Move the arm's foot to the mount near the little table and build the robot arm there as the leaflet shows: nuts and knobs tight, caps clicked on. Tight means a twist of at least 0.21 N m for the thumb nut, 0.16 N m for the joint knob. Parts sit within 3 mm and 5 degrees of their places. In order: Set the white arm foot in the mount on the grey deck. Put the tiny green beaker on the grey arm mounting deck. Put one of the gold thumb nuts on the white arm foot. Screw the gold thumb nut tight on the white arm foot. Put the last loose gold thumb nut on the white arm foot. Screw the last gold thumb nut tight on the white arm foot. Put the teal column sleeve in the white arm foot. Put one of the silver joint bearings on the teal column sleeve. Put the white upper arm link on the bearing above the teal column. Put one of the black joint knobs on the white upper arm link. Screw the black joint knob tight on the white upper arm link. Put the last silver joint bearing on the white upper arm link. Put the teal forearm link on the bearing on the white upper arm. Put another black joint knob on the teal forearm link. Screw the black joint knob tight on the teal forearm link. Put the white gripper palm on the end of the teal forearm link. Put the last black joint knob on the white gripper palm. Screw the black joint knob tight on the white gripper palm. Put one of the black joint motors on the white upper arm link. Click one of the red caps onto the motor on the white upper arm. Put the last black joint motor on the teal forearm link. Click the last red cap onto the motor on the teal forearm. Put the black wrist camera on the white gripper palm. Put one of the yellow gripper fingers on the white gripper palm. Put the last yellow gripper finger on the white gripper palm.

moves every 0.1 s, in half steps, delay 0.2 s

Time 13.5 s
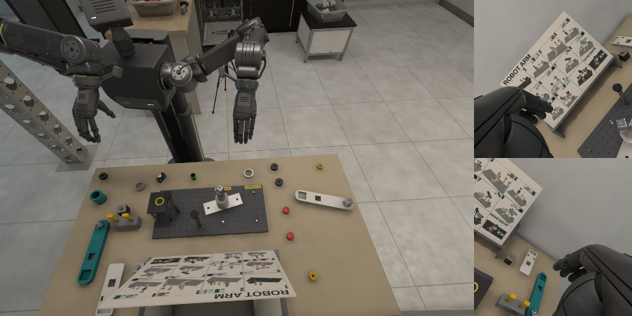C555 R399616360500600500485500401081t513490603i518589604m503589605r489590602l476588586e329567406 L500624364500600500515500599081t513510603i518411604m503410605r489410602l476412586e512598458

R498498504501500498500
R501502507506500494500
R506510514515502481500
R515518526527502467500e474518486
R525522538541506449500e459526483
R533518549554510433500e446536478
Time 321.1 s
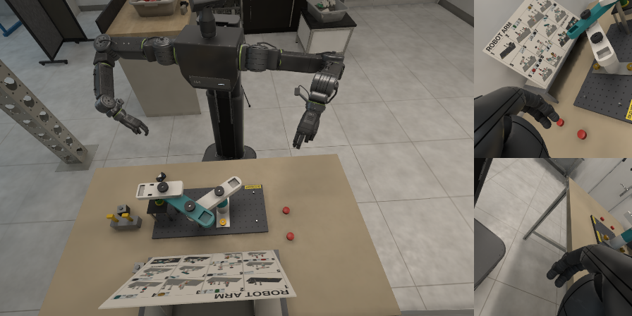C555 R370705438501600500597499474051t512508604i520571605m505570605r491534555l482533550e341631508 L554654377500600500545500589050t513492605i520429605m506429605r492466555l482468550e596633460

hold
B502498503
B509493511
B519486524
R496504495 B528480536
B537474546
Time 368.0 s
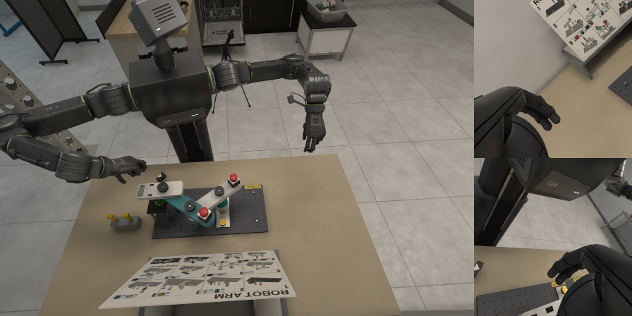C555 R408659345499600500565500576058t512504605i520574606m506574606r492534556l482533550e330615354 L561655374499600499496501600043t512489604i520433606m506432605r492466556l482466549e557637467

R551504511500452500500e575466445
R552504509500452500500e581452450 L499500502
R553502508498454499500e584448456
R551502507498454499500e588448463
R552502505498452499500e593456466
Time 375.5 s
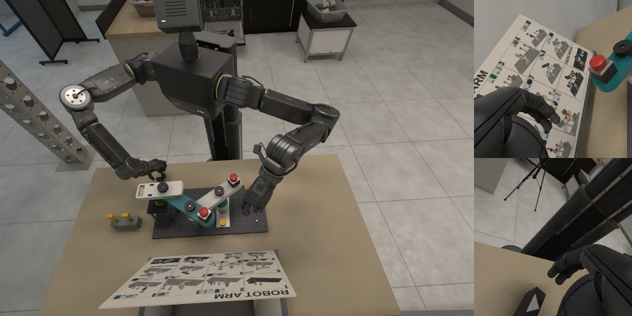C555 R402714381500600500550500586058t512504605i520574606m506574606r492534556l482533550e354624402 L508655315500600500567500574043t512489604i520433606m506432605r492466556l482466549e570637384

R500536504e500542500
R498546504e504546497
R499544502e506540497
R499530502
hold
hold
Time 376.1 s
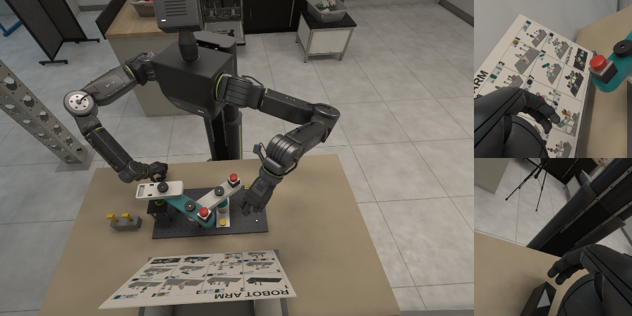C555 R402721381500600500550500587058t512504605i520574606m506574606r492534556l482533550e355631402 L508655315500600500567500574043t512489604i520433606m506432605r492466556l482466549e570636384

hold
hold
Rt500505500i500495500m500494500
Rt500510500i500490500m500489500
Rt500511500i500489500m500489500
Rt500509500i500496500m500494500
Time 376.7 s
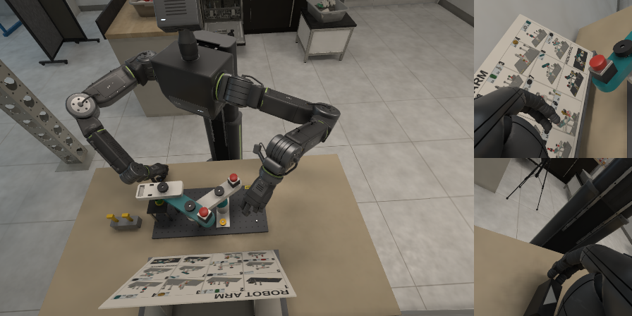C555 R402723381500600500550500587053t512506605i520572606m506571606r492534556l482533550e355633402 L508655315500600500567500574043t512489604i520433606m506432605r492466556l482466549e570636384

Rt500499500m500499500
Rt501505499i499497499m500496498r500500499l500500499
Rt501511498i499494499m499493498r500500497l500500498
Rt501516498i499493499m499493498
Rl500500498
Rt500516498i500492499m500491498r500500498l500500498
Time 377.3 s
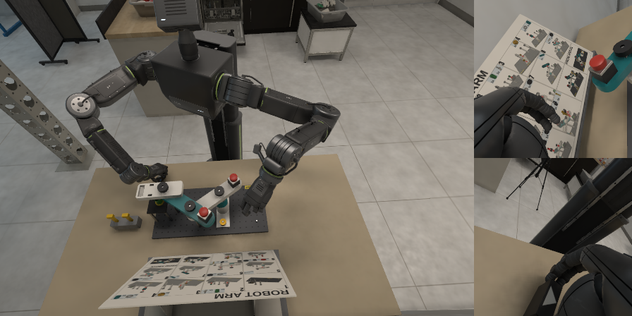C555 R402723381500600500550500587040t513512604i520564605m505564605r492534554l482533549e355633402 L508655315500600500567500574043t512489604i520433606m506432605r492466556l482466549e570636384

Ri500491499r500500498
Rr500500498l501501498
hold
Rt501516497r500500498l500500498
R499496502
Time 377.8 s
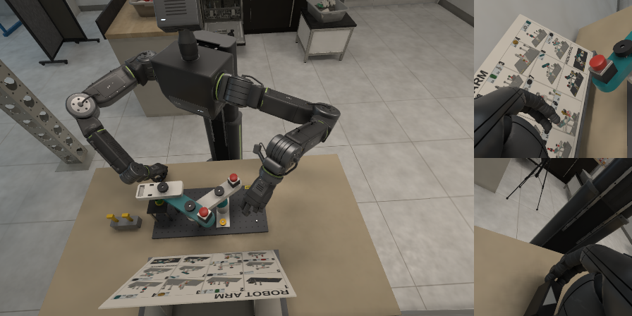C555 R402723381500600500550500587039t512512605i520564605m505564605r492533551l482534546e355633402 L508655315500600500567500574043t512489604i520433606m506432605r492466556l482466549e570636384

R497480501500502500500
R494460499500506500500i499493499m500492498r500501498l500501499
R485444494500520500500
R475440487500532500500
R467442480500542500500e468466535
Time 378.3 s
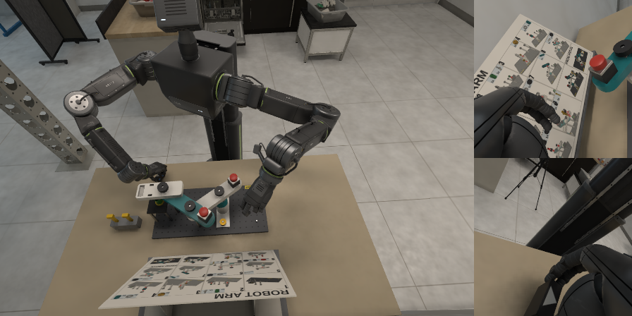C555 R401719381500600500551500586039t512512604i520564605m506564605r492534549l482534544e354631403 L508655315500600500567500574043t512489604i520433606m506432605r492466556l482466549e570636384

R464450479500546500500
R466456479500548500500r500501499l500500499e463490544
R466460479500548500500
R466464479500548500500
R466464479498548499500
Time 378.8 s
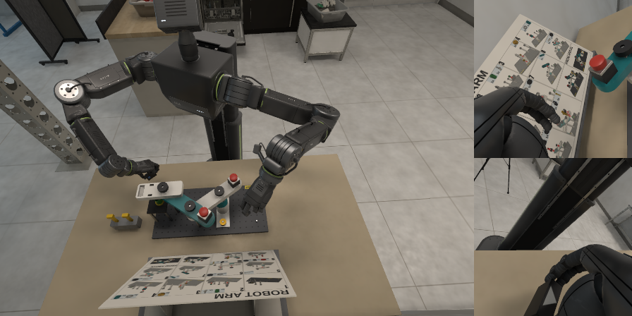C555 R394707376500600500578500563039t512512604i520564605m506564605r492535547l482535543e345625412 L508655315500600500567500574043t512489604i520433606m506432605r492466556l482466549e570637384

R468466479498548499500r499501499e473498542
R470468480500548500500e475502539 Le499498497
R471468478500548500500
R471468478500548500500
R473470479500548500500
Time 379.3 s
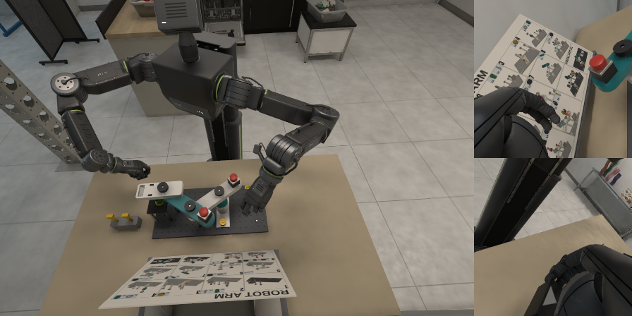C555 R388700371500600500593500536039t512512604i520564605m506564605r491536547l482535543e340624419 L508655315500600500567500574043t512489604i520433606m506432605r492466556l482466549e570638384

R475470478498548499500
R477470479498548499500e489482526
R480470478498546499500e491480520
R480470478500546500500e493474521
R482470479500548500500e491484525
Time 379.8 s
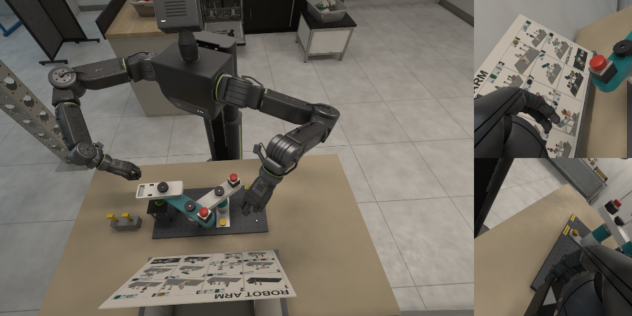C555 R383694366500600500600500501039t512512604i520564605m506564605r491536547l482535543e336622426 L508655315500600500567500574043t512489604i520433606m506432605r492466556l482466549e570637384

R484470478500548500500e490492527
R487468477500548500500
R487468477500548500500
R490470476498548499500
R494470477498548499500
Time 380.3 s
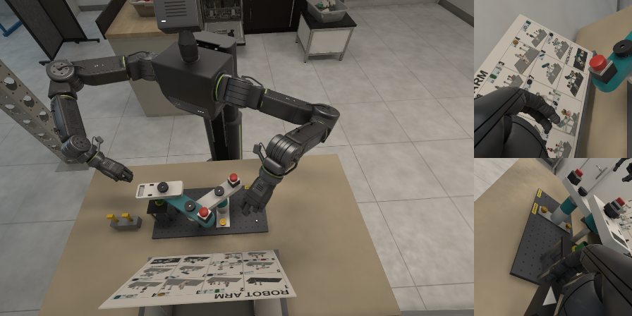C555 R380688361500600500594500467039t512512604i520564605m506564605r491536547l482535543e335618431 L508655315500600500567500574043t512489604i520433606m506432605r492466556l482466549e570637384

R496470478500548500500
R500468475500548500500
R503468477500546500500e508466498
R507466474497546501500e509468496
R511466474497548501500e510472494
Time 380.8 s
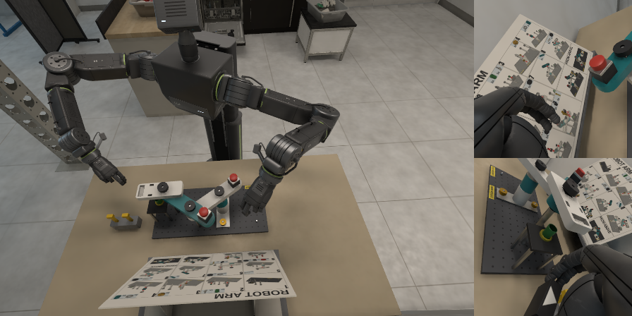C555 R379682355500600501577500436039t512512604i520564605m506564605r491536547l482535543e335612433 L508655315500600500567500574043t512489604i520433606m506432605r492466556l482466549e570637384

R516466474498548499500e513472489
R522464475500548500500e516474483
R528462472500548500500e517478477
R538462471500548500500e523472469
R549460467498550499500e533464459
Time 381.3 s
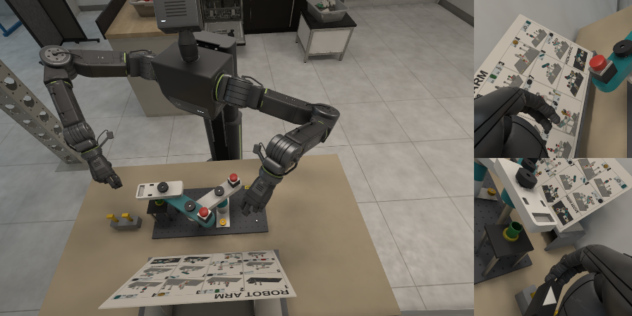C555 R382675349500600500550501414039t512512604i520564605m506564605r491536547l482535543e337605431 L508655315500600500567500574043t512489604i520433606m506432605r492466556l482466549e570637384

R561458467498548499500e545456449
R579456467498546499500e558454438
R593456466498542499500e568454432
R596464469498532499500
R588476474498522499500
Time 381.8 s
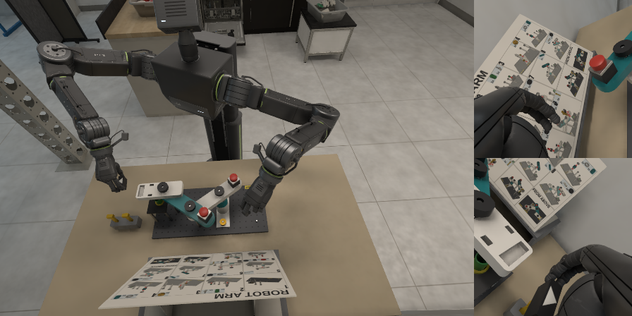C555 R396666341500600501515501401039t512512604i520564605m506564605r491536547l482535543e348596420 L508655315500600500567500574043t512489604i520433606m506432605r492466556l482466549e570637384

R564496486
R540514494
R518518500
hold
hold
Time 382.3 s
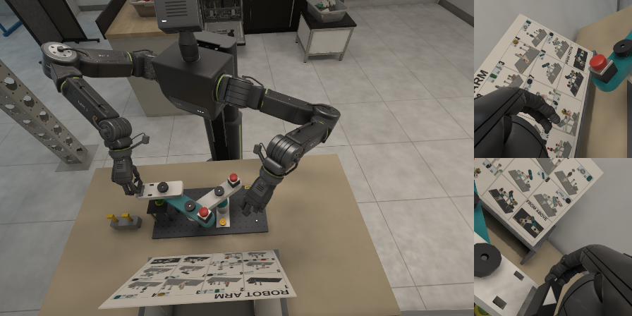C555 R409665337500600500506500400039t512512604i520564605m506564605r491536547l482535543e357593411 L508655315500600500567500574043t512489604i520433606m506432605r492466556l482466549e570637384

hold
R501498503
hold
R499498502
R498500499498498499500
R496502498
R496504498497496496500
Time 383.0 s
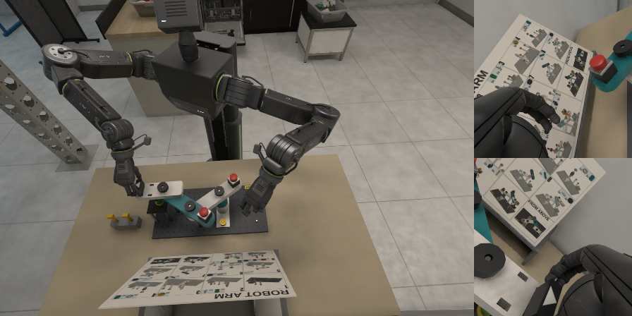C555 R410665337500600500506500400039t512512604i520564605m506564605r491536547l482535543e357594410 L508655315500600500567500574043t512489604i520433606m506432605r492466556l482466549e570637384

R496506498
R497508501
R499510502
R500510504
R500510504500502500500
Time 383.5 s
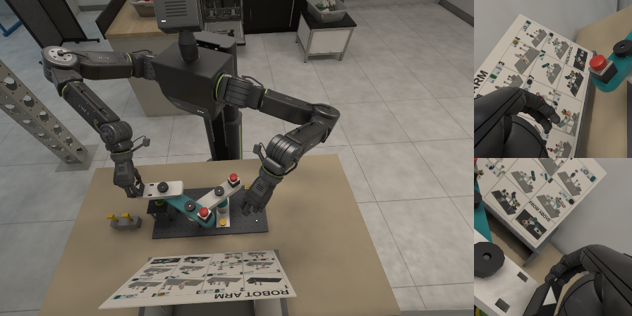C555 R409667336502600499508499400039t512512604i520564605m506564605r491536547l482535543e356596410 L508655315500600500567500574043t512489604i520433606m506432605r492466556l482466549e570637384

R499510506500504500500
R500510504
R500506504
hold
hold
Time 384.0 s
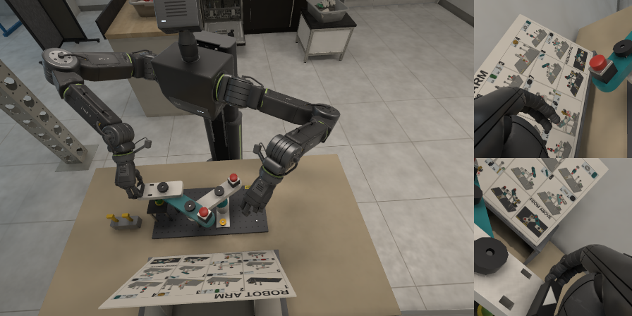C555 R410669337502600499506499400039t512512604i520564605m506564605r491536547l482535543e356597409 L508655315500600500567500574043t512489604i520433606m506432605r492466556l482466549e570637384

Rt501512498i500494499m499494499
R498498504t500504500i500498500m500498500
R498496504t500499500i500501500m500501500e504492500
R498490504t500499500i500501500
R496478503t500499500i500502500m500502500
R488466498500502500500t500498500i500503500m500502500
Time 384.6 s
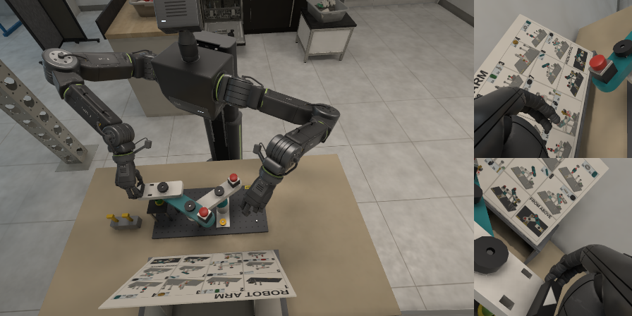C555 R409669337502600499506499400041t512511604i520564606m505564606r491536547l482535543e356597409 L508655315500600500567500574043t512489604i520433606m506432605r492466556l482466549e570637384

R462470487t500495500i500507500m500506500r500499501l500500501
R433488476499504502500t500493500i500509500m500509500l501498502
R411520466t501495500i500506500m500507500r500500504l500499503
R403552462501504503500t501498500r500499504l501498504e478542499
R410582466r500499506l500499505e483552489
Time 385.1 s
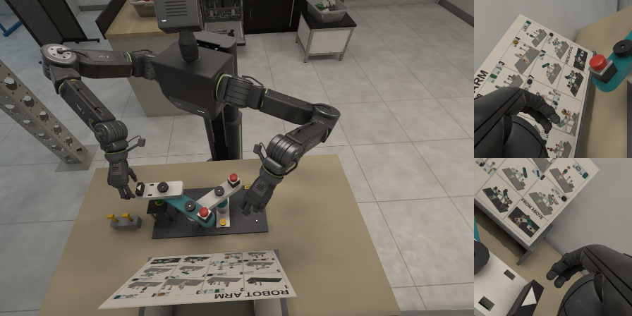C555 R403665334501600499505499400056t512505605i520573606m506573606r491535548l482534544e354596412 L508655315499600500567500574043t512489604i520433606m506432605r492466556l482466549e570637384

R425602471
R447608481499502502500r500500504
R464606490r500500502
R480594496l501501501e490578485
R489576499
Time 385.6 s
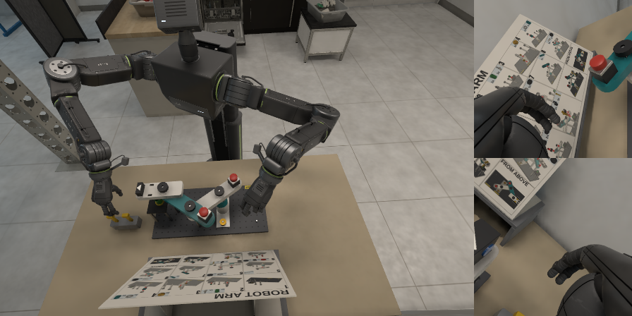C555 R387681327500600500503500400058t513504604i520574606m506574606r491534554l482532549e351606410 L508655314500600500567500574043t512489604i520433606m506432605r492466556l482466549e570637384

R495550502
hold
hold
R501500503500500500500
hold
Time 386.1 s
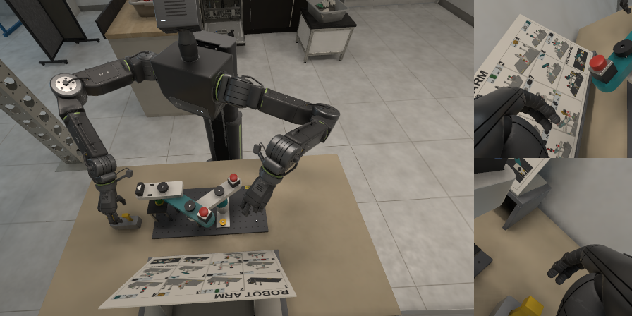C555 R384696326500600500503500400058t513504604i520574606m506574606r491534556l482533550e350618408 L508655315500600500567500574043t512489604i520433606m506432605r492466556l482466549e570637384

hold
hold
R498516504500498500500t500506500i500496500m500494500
R498532504500496500500t500511500i500490500m500489500
R498542504t500512500i500489500m500488500
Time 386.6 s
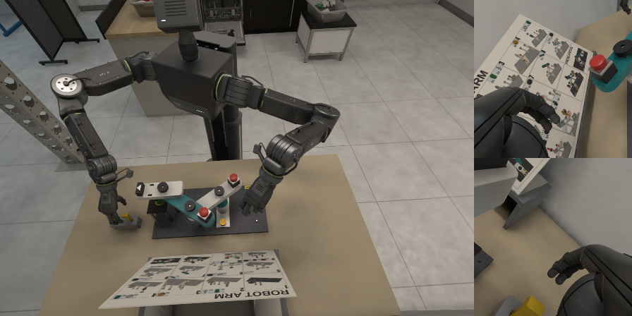C555 R385696326500600500503500400058t513504604i520574606m506574606r491534556l482533550e350618408 L508655315500600500567500574043t512489604i520433606m506432605r492466556l482466549e570637384

R498538504t500511500i500489500m500488500
R499526502t500508500i500494500m500494500
Rt500503500i500495500m500496500
Rt500503500
Rt500503499i499496499m500497499
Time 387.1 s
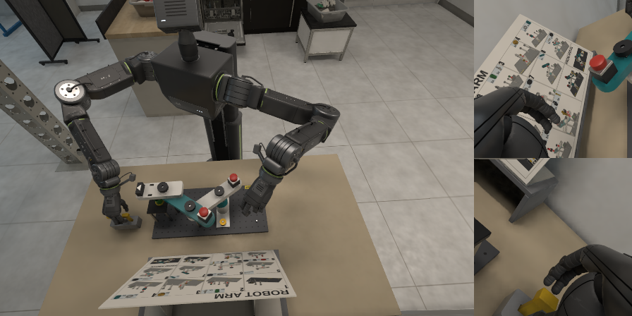C555 R384703326500600500504500400028t513519605i520560606m506559606r491534556l482533550e350623407 L508655315500600500567500574043t512489604i520433606m506432605r492466556l482466549e570637384

Rt500501500i500499500m500499500
hold
Rt500503500i500496500m500495500
Rt500505500i500494500
Ri500494500m500494500
Rt500504500i500494500m500495500
Rt500504500i500494500m500495500
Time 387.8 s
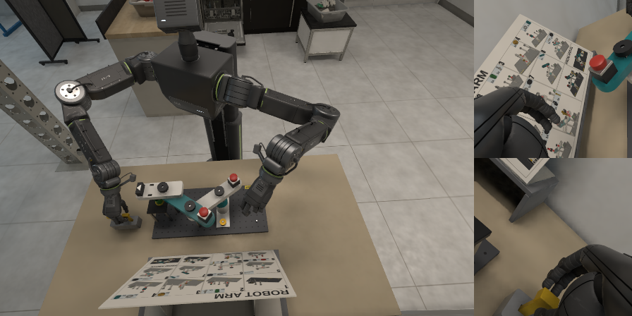C555 R384704326500600500504500400018t513523604i520554605m506553605r491534556l482533550e350623407 L508655315500600500567500574043t512489604i520433606m506432605r492466556l482466549e570637384

Rt499500500i500494500m500494500
Rt500503499i499498499m500498499
Rt501509497i499497498m499498498r500500498l500500499
Rt501515495i499497498m499497497l500500498
Rt501514496i499495498m499496498r500500497
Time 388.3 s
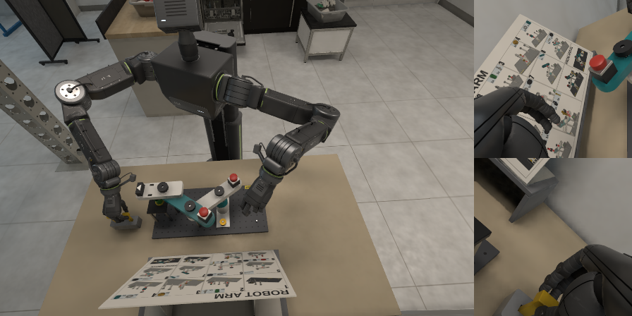C555 R384704326500600500504500400012t513524605i520547606m506548606r491534556l482533550e350623407 L508655315500600500567500574043t512489604i520433606m506432605r492466556l482466549e570637384

Ri499494498m500494498l501500498
Rt501511497r500500498l501500498
R500496504m500494497r500500498
R500480504r500500498l500500498
R498458504
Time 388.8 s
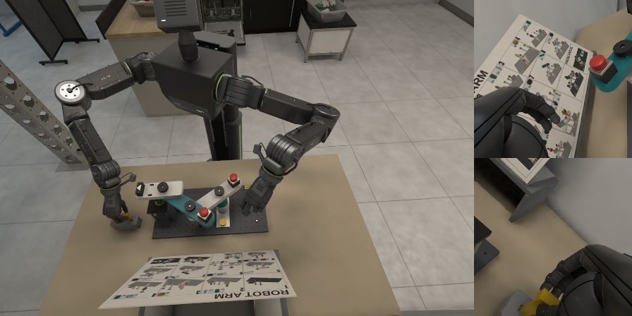C555 R384704326500600500504500400010t513527604i520549605m505549606r492534552l483533547e350623407 L508655315500600500567500574043t512489604i520433606m506432605r492466556l482466549e570637384

R499432502r500500498l500500498e497456510
R504414500e502444508
R522402484e515442497
R542398468501498498500r500501498l500501499e533444481
R559396457
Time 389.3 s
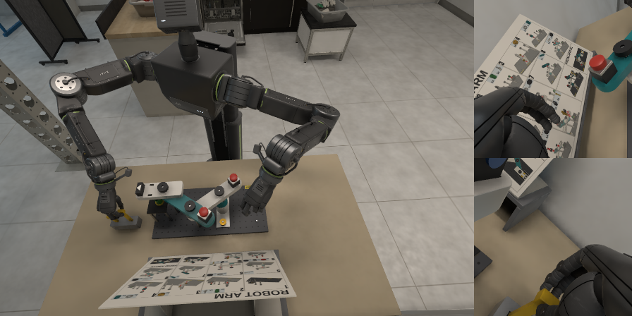C555 R385692326500600500504500400010t513526604i520549605m505549605r492534549l482533545e349617408 L508655315500600500567500574043t512489604i520433606m506432605r492466556l482466549e570637384

R572396459
R577394471499498497500
R578392485
R579392506499498497500r500501499l500501499e538444493
R575394524e532438503
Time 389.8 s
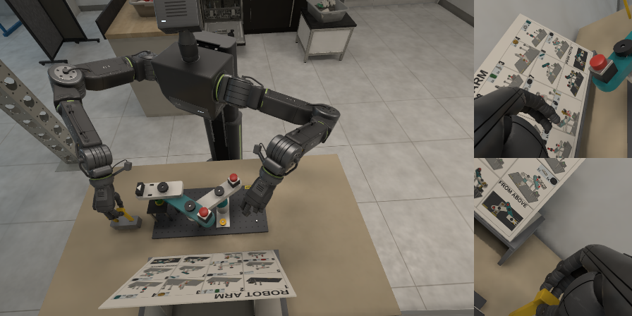C555 R398670318501600500505500400010t513526604i520549605m505549605r492534548l482534544e357606404 L508655314500600500567500574043t512489604i520433606m506432605r492466556l482466549e570637384

R571402545499498497500e524436515
R564414559
R553430567
R540448565
R527478551
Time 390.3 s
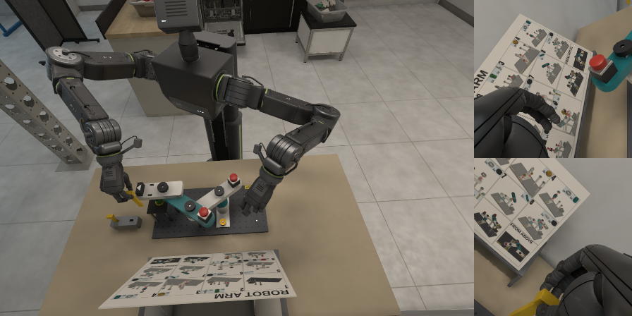C555 R414650324502600499507499400010t513526604i520549605m505549605r492535547l482535543e363593405 L508655315500600500567500574043t512489604i520433606m506432605r492466556l482466549e570637384

R515504535501498498500
R506514519
hold
hold
hold
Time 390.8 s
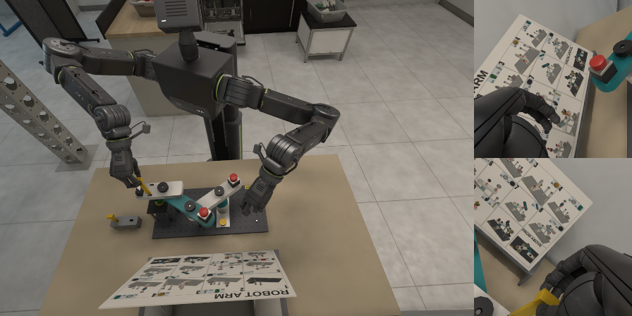C555 R418647332503600499507499400010t513526604i520549605m505549605r492535547l482535543e362589409 L508655315500600500567500574043t512489604i520433606m506432605r492466556l482466549e570637384

R500500504
hold
R499500502500502500500
R497502501
R497504501500504500500
R497506501
R497506501
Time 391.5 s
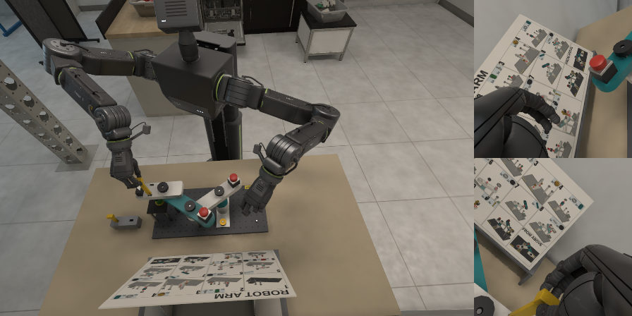C555 R418648332503600500507500400010t513526604i520549605m505549605r492535547l482535543e362589409 L508655315500600500567500574043t512489604i520433606m506432605r492466556l482466549e570637384

R499508502
R498508504
R500508504
R500508504
R501508503
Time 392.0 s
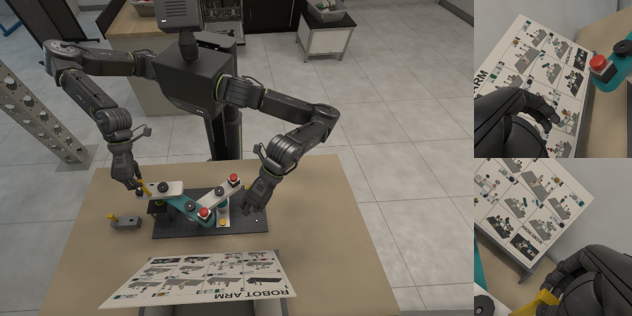C555 R418650332503600500505500400010t513526604i520549605m505549605r492535547l482535543e363590408 L508655315500600500567500574043t512489604i520433606m506432605r492466556l482466549e570637384

R499506502
R499504502
hold
hold
hold
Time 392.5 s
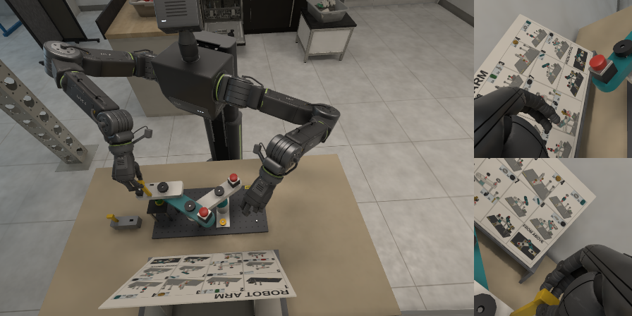C555 R418651332503600500505500400010t513526604i520549605m505549605r492535547l482535543e362590408 L508655315500600500567500574043t512489604i520433606m506432605r492466556l482466549e570637384

R502516505499502502500e507498495
R502536505498502504500e510504490
R502556505498502504500e509514482
R502568505498502504500e507524479
R500570504e505528478
R500566504
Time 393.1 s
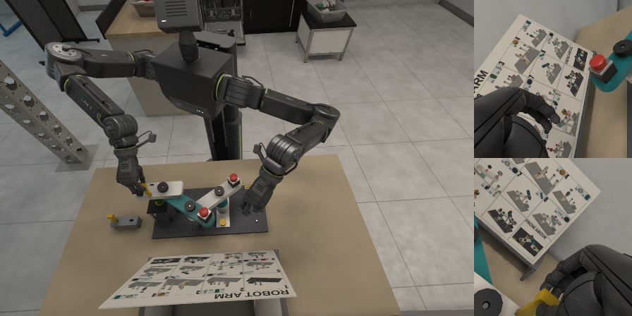C555 R418659332501600499504499400010t513526604i520549605m505549605r492535547l482535543e364592406 L508655315500600500567500574043t512489604i520433606m506432605r492466556l482466549e570637384

R500554504t502512496i499493497m500495498r500501500
R500540504
R500524504
hold
hold
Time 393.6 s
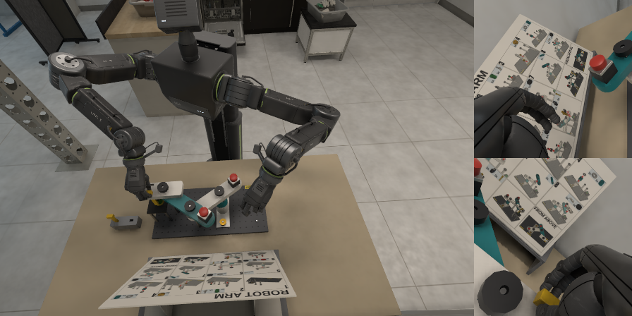C555 R418670332500600499504499400010t513526604i520548605m506549605r492536547l482535543e364597403 L508655315500600500567500574043t512489604i520433606m506432605r492466556l482466549e570637384

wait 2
Rt501506498i499497499m500498499
Rt500500501i500499500m500499500
R499496502t500499500i500501500m500501500
R499490502t500499500i500502500m500502500
R498476504t500498500i500503500m500503500
R494460503t500498500i500503500m500503500
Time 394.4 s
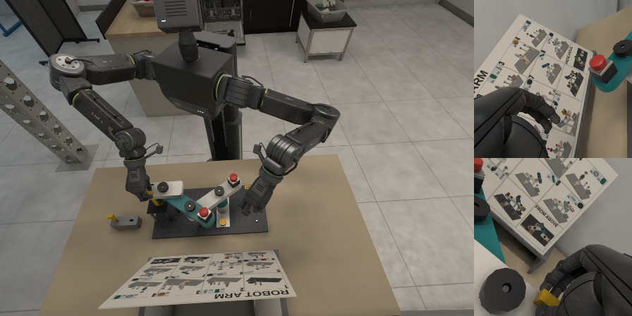C555 R419671332500600499504499400013t513525605i521549605m506550605r492536547l482535543e364597402 L508655315500600500567500574043t512489604i520433606m506432605r492466556l482466549e570637384

R475448500t500496500i500506500m500507500r500498502l500499503
R452446497t500498500i500506500r500497503l500499502e479478532
R418466493m499504500r500500504l501498505e462494537
R393494488501498498500i499502500r500500503l500500503e450512539
R378524487r500500502l500500503
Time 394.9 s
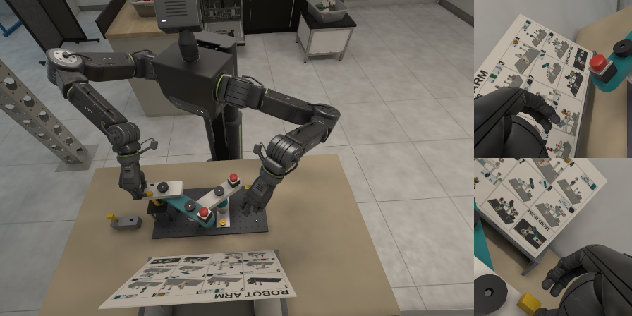C555 R415663332500600499504499400022t512521604i521556605m506556605r492534549l482534545e362594406 L508655315499600500567500574043t512489604i520433606m506432605r492466556l482466549e570637384

R376548486500498500500r500500502l500500501
R380564486r500500502l500500501
R388576490501498503500l500500501
R396586490r500500502e470556509
R406592493500498500500r500499502l501499502e477560501
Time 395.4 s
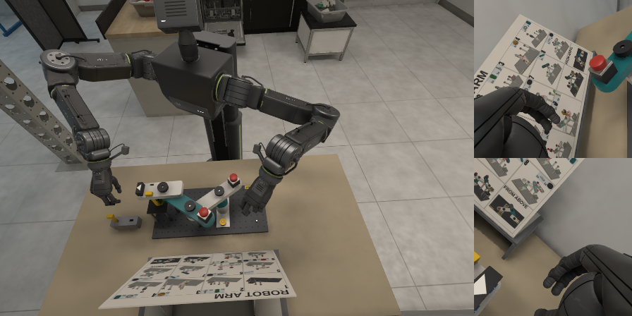C555 R392668328501600499505499400024t512521605i520557605m505558605r492534553l482534548e351601413 L508655315500600500567500574043t512489604i520433606m506432605r492466556l482466549e570637384

R421594494500498500500l501499501e484560496
R438590497e490556493
R458580498e498550487
R475568500e497548494
R488544501e498536495
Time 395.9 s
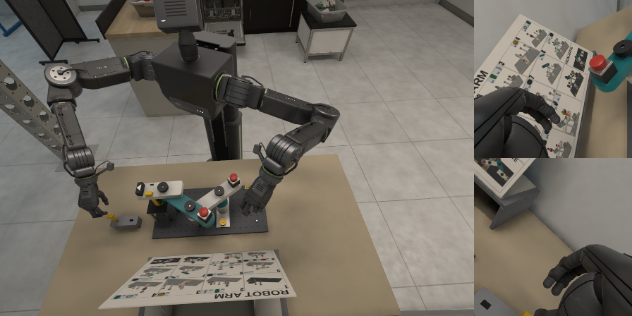C555 R373687326501600500507500400024t512521605i520557605m505558605r492533555l482533550e346613413 L508655315500600500567500574043t512489604i520433606m506432605r492466556l482466549e570637384

R496522503e499522497
Re499512497
hold
hold
hold
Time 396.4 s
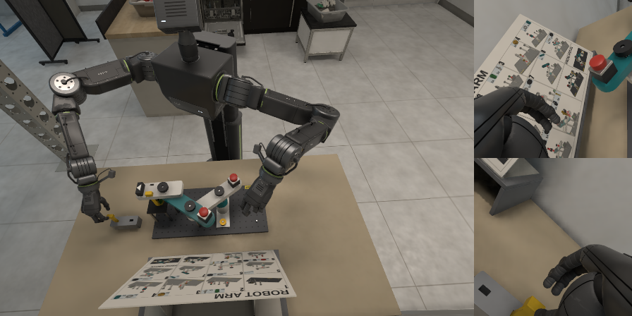C555 R370696325501600500507500400024t512521605i520557605m505558605r492533555l482533550e345619413 L508655315500600500567500574043t512489604i520433606m506432605r492466556l482466549e570637384

hold
R499516502500502500500
R496532503
R496542503
R499540502
R501528503
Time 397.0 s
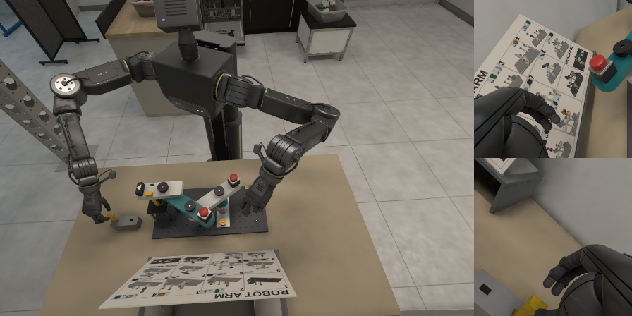C555 R370698325501600500506500400024t512521605i520557605m505558605r492533555l482533550e345621412 L508655315500600500567500574043t512489604i520433606m506432605r492466556l482466549e570636384

R501512503
hold
hold
Rt500503500i500498500m500497500
Rt500505500i500495500m500495500
Rt500505500m500495500
